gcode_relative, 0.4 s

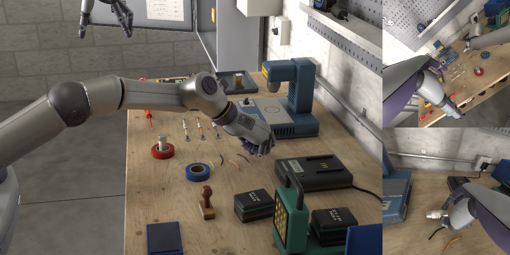R 792 -69 32, 22 34 -92, 83 -56 -1, 0, tips 16 36 136, 24 68 137, 5 32 85, -11 27 75. L 429 175 311, 0 0 -100, -99 11 0, 106, tips 17 12 136, 28 -115 137, 6 -116 138, -18 -116 134. Camera 461 -1052 615, 14 88 -44, 98 -17 -3

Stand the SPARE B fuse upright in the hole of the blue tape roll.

T1 G91 G1 X-23.7 Y-4.3 Z27.9 A-15.1 B-2.1 C6.4 S0.0
T1 M100 (thumb) -0.2 1.3 -0.5
T1 M100 (index) -0.1 -2.5 -1.3
T1 M100 (middle) 0.0 -0.3 -3.9
T1 M100 (ring) -0.1 1.2 -2.2
